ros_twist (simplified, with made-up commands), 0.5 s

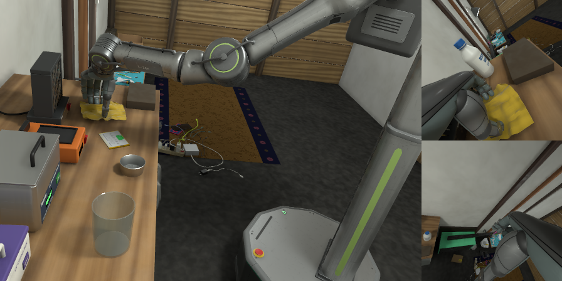R 673 -21 1725, 0 0 -100, 100 0 0, 114, tips 18 -13 147, 25 124 148, 5 125 149, -15 125 145, -33 123 122. L 742 482 820, 2 3 -100, -79 61 0, 63, tips 18 -15 148, 25 -96 149, 5 -96 149, -15 -97 145, -32 -99 129. Camera -11 1275 1365, 36 -79 -50, -85 -49 17

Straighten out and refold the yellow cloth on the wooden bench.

right_twist: {linear: {x: 0.000, y: 0.000, z: 0.000}, angular: {x: 0.00, y: 0.00, z: 0.00}}
right_gripper: {position: 0.114}
right_thumb: {thumb_x: 0.000, thumb_y: 0.000, thumb_z: 0.000}
right_index: {index_x: 0.000, index_y: 0.000, index_z: 0.000}
right_middle: {middle_x: 0.000, middle_y: 0.000, middle_z: 0.000}
right_ring: {ring_x: 0.000, ring_y: 0.000, ring_z: 0.000}
right_little: {little_x: 0.000, little_y: 0.000, little_z: 0.000}
left_twist: {linear: {x: 0.002, y: 0.000, z: -0.011}, angular: {x: 0.00, y: 0.00, z: 0.00}}
left_gripper: {position: 0.063}
left_thumb: {thumb_x: 0.000, thumb_y: 0.000, thumb_z: 0.000}
left_index: {index_x: 0.000, index_y: 0.000, index_z: 0.000}
left_middle: {middle_x: 0.000, middle_y: 0.000, middle_z: 0.000}
left_ring: {ring_x: 0.000, ring_y: 0.000, ring_z: 0.000}
left_little: {little_x: 0.000, little_y: 0.000, little_z: 0.000}
